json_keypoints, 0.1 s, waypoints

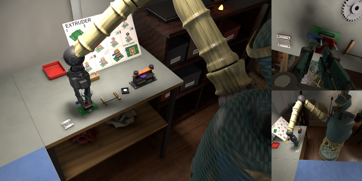R 708 -262 80, -12 11 -99, -66 -75 0, 20. Base. Camera 293 447 895, 17 -71 -68, -97 -26 2
{"arm": {"points": [722.6, -275.8, 198.8, 720.9, -247.1, 80.6, 694.5, -277.1, 80.4]}, "base": [0.0, 0.0, 0.000]}

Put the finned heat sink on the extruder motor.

{"arm": {"points": [722.7, -274.1, 220.5, 721.9, -245.0, 102.3, 695.4, -274.8, 101.9]}, "base": [0.3, 0.0, 0.000]}
